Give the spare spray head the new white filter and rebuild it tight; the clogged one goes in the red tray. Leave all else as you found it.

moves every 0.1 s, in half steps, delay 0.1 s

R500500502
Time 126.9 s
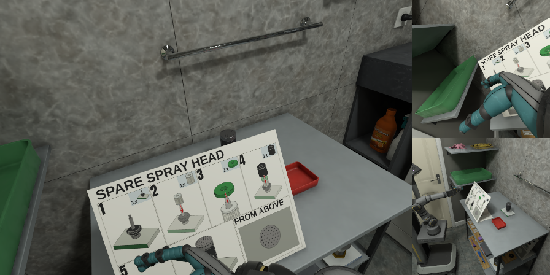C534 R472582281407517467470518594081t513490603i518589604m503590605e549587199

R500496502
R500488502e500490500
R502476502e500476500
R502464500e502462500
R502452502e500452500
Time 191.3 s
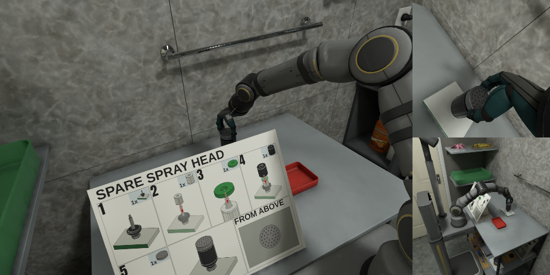C534 R504617419502600500436502577047t511510605i518570605m503570606e567540343

R503496505499376504500t503523496i499485498m500490498
R503496505497380504500t503530493i499482497m500488498
R504496503497398504500t502529494i499484498m500490498
R502500500497420504500t501525495i499486498m501491498
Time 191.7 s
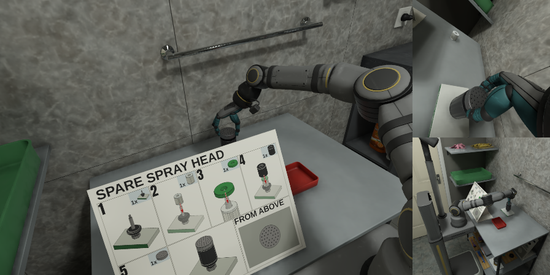C534 R505616419501600501401501515045t513510605i518568605m503568605e577560354

R502498500498452502500t500521496i499488498m501492498
R502496500t499517498i499491499m501494499
Rt499513498i499493499m501495499
Rt499511499i499494500
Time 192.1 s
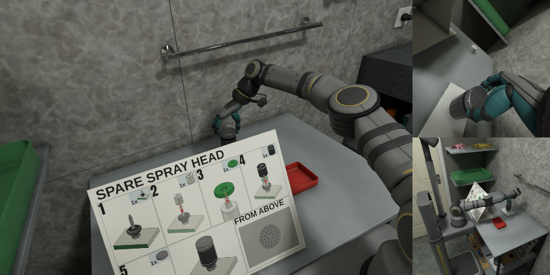C534 R505616420500600500401500487046t513510605i518568605m503569606e567570357

R500498500500500500500t499510499i499495500m501495499
Rt500512499i499493500
Rt500517498i499491499m500493499
Rt501520497i499488499m500492499
Rt501521496i499488498m500492498
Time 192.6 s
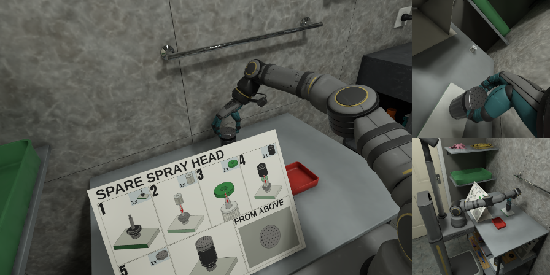C534 R505616419500600500401500487047t512510605i518569606m504569606e567570357

R502496500t500519497i499489498
R506484501t500518497
R515474505500502500500t500516498i499491499m501493499
R541474512500504500500t501515498
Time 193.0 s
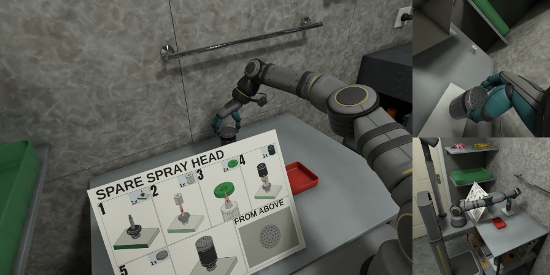C534 R505615420500600500401500487046t512510604i518568605m503569605e567569357

R567486521500508500500i499492499m501494499
R598504529500510500500
R616522534500512500500
R618540535500512500500e559526501
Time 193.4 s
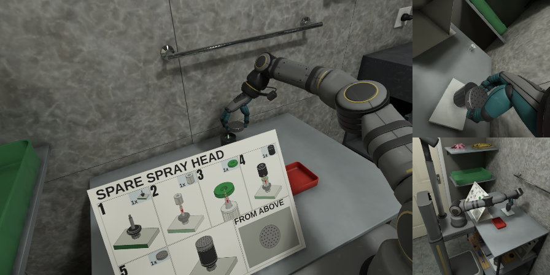C534 R515612423500600500400500491046t512510604i518569605m503569605e572568357

R610556533500512500500
R592570528500512500500
R579580523500512500500
R560592518500512500500t501516498i499491500m501493499
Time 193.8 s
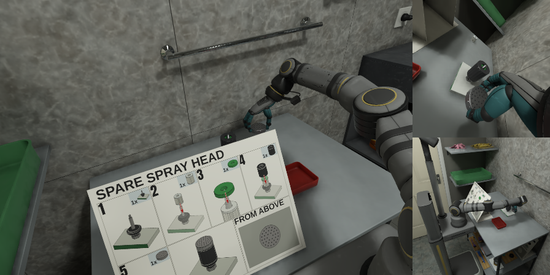C534 R534621428500600500400500498046t512510604i518569605m503569605e581573357

R546598513500512498500
R527594509500510498500
R513582505500508498500
R504560501t501517498i499490499
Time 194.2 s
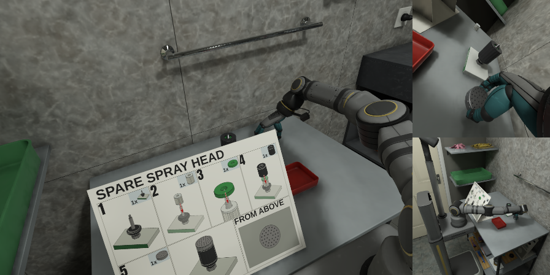C534 R543638431500600500400500505046t512510604i518569606m504569606e584580357

R502540500500502500500m500492498
Rt501518497
R500508500
hold
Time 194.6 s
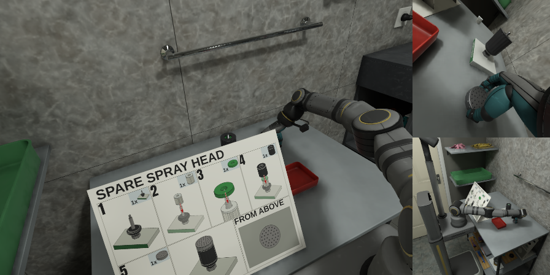C534 R544646431500600499400500507046t512510604i518569606m503569605e583585357

Rt501517498m501493499
hold
Rt501512499i499493499m501495499
Rt500504500i500498500m500498500
R500500500t500499500i500501500m500501500
Ri500502500m500502500
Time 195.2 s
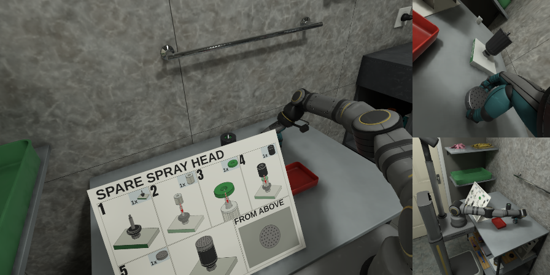C534 R544646431500600500400500507047t512509605i518569605m503569605e583585357

Rt500499500i500502500m500503500
Rt500499500i500503500m500503500
Rt500494500i500506500m500506500
Rt500489500i500513500m500512500
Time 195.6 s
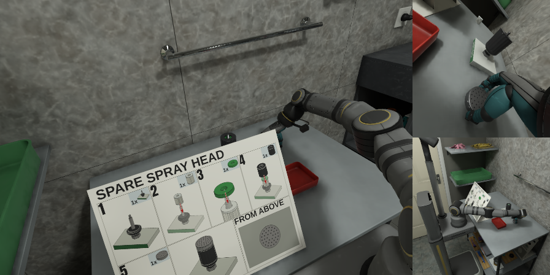C534 R544646431500600500400500507052t512507605i518571606m503572605e583585357

Rt500491500i499513499m500513500
Ri500506500m500511500
Ri500499500m501507500
Rt501500500
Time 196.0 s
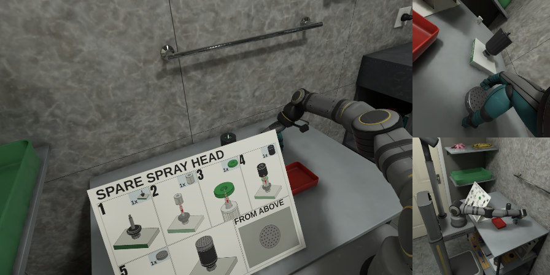C534 R544646431500600500400500507074t512497605i518584605m503585605e583585357

Rm501501500
Rm500499500
R500496500m500498500
R500474500502498500500m500497500
R498448498506496501500m500496500
R493416495516492503500m500496500
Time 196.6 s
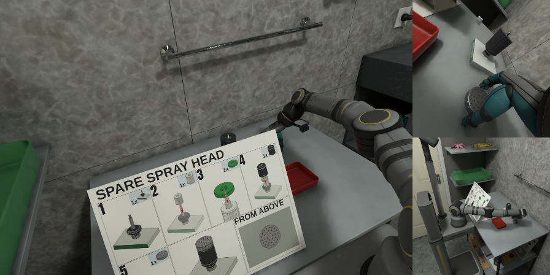C534 R544645431500600500400500506073t513498605i518581606m504585605e584584357

R485396491524486503500
R472390487530484504500e555432476
R459394482530482504500e543442476
R441406477530482504500
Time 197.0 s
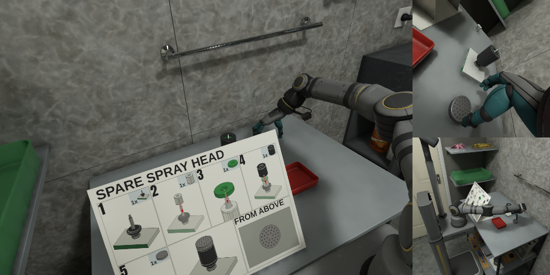C534 R541629430499599512400499500071t513498605i518581606m504581605e592573354

R426416474532482504500
R409430466534480504500
R395444462534480504500
R386464458534480504500
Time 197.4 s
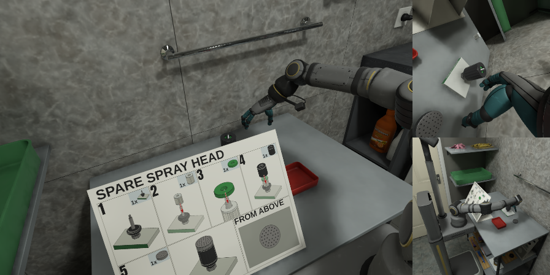C534 R529614427495595531401498488071t513498605i518581606m504581605e596564350

R386484460534480504500
R407504466528484505500
R434516475522488504500
R464518487512492502500
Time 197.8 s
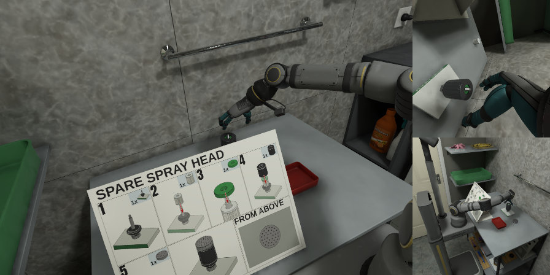C534 R510610420488587548403500477071t513498605i518581606m504581605e593559350

hold
hold
hold
hold
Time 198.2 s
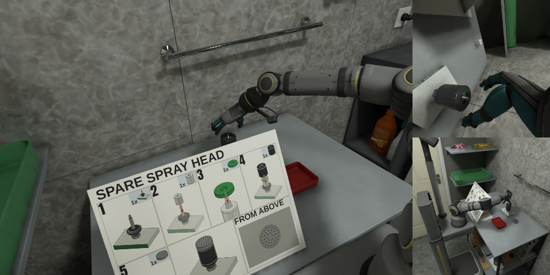C534 R505612419486584552404500473071t513498605i518581606m504581605e592560351

R500514500
R500530500
R500544498
R500546500
R502544500502500500500
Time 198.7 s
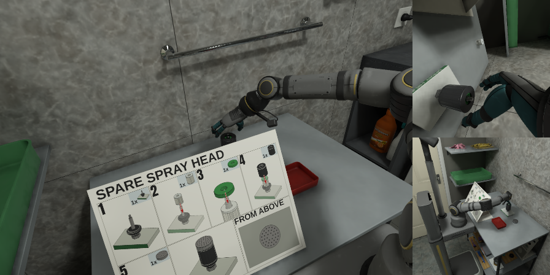C534 R505616419486584552404500473071t513498605i518581606m504581605e592561351

R500538500
R500526498
R500514500
hold
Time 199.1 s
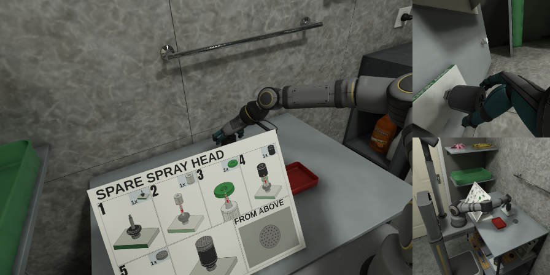C534 R505623419486584552404500473071t513498605i518581606m504581605e592564352

hold
hold
Rt500502500i500498500m500497500
R502498500t500508500i500493500m500491500
Rt500512500i500489500m500488500
